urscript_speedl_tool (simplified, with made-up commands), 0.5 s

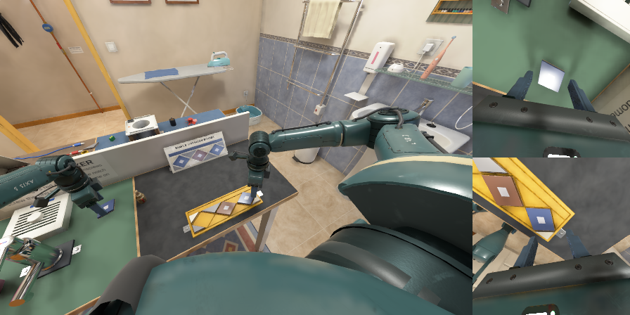R 69 494 355, 1 100 1, 16 -1 99, 57. L -503 532 301, 1 100 -1, -66 1 75, 71. Base. Camera 1407, 0 69 72, 100 0 0

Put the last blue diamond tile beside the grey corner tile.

right: speedl(in_tool([0.000, 0.000, 0.000, 0.00, 0.00, 0.00]), a=5)
right: rq_move(124)
left: speedl(in_tool([0.001, -0.002, 0.027, 0.00, 0.00, 0.00]), a=5)
left: rq_move(112)
set_base([0.000, 0.000, 0.000])
